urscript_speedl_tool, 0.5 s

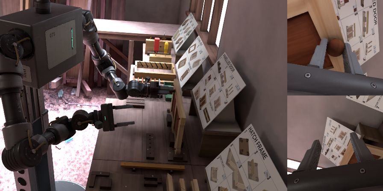R -4 677 1046, 99 -10 13, 15 88 -45, 56. L 210 780 1480, 100 -1 0, -1 -85 -52, 30. Base. Camera 1015, 3 49 87, 100 -7 0

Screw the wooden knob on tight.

speedl(in_tool([0.000, 0.000, 0.000, 0.00, 0.00, 0.00]), a=5) # right
rq_move(124) # right
speedl(in_tool([0.000, -0.001, 0.000, -0.01, 0.01, 1.57]), a=5) # left
rq_move(195) # left
set_base([0.000, 0.000, 0.000])
